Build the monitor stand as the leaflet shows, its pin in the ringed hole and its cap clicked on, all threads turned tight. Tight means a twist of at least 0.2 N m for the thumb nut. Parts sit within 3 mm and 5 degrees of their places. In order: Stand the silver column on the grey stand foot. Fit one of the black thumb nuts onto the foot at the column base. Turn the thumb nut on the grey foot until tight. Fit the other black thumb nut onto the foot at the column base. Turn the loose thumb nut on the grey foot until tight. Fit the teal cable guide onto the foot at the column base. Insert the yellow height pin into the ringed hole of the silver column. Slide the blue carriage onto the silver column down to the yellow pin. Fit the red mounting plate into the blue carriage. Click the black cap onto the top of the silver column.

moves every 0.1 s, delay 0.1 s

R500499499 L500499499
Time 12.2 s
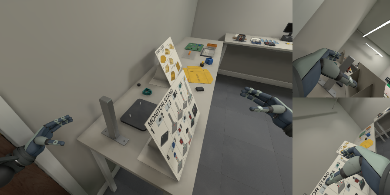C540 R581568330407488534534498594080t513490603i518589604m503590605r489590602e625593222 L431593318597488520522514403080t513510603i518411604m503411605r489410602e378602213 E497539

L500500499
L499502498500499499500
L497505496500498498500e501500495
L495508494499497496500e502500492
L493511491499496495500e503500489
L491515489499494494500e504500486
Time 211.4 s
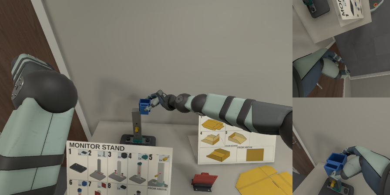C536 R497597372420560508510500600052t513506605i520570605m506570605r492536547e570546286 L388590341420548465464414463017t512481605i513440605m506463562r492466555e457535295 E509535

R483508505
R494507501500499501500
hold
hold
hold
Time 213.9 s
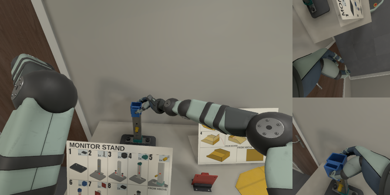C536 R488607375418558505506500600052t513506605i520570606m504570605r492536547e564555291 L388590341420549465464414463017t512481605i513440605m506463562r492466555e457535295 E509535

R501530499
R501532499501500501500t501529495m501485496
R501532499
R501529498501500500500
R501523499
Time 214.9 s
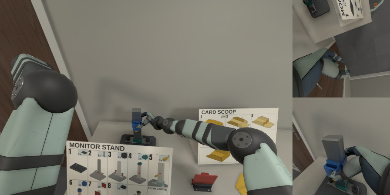C536 R488631375418557506506497600052t513505605i520570606m505570605r492536547e562571296 L388590341420549465464414463017t512481605i513440605m506463562r492466555e457535295 E509535

hold
E498501
E481506
R501499499 E452516
E420527
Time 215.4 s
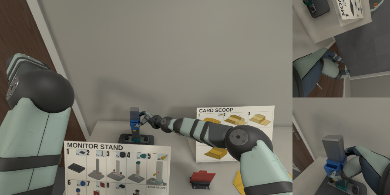C537 R483631374418557503502498600052t513505604i520570606m505570605r492536547e559571298 L384590336421549462466414461017t512481605i513440605m506463562r492466555e454534293 E507536

E400534
E399534
E420527
E452516
hold
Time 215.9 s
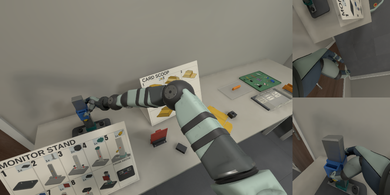C546 R418627352425557466457498590052t513505604i520570606m505570605r492536547e521567318 L347586273447549431487414450017t512481605i513440605m506463562r492466555e429531267 E480545

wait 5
Rt500519498i500491499m500491498
Rt500503500i500498500m500498500
Rt500499500i500501500m500501500
hold
Rt499500500i500501500m500501500
Rt499500500i500501500m500501500
Rt500497500i500505500m500504500
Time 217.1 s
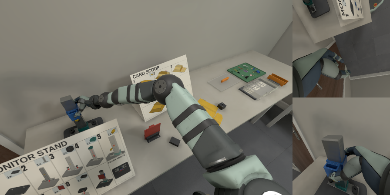C546 R412627348427557462453498588056t513502604i520571606m505571605r492536547e517567319 L345586266450549428489414450017t512481605i513440605m506463562r492466555e427531263 E477546

Rt500494500i500508500m500507500r500499504
Rt500495500m500507500
Rt500499501r500500505
Rr500499505
Rr500499504
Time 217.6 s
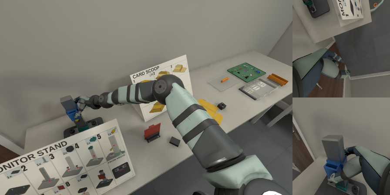C546 R412627348427557462453498588069t512497604i520579606m505579605r492535551e517567319 L345586266450549428489414450017t512481605i513440605m506463562r492466555e427531263 E477546

R503498500t500501500r500499503
R508495502
R512491504r500500501
R514489506
R515489506
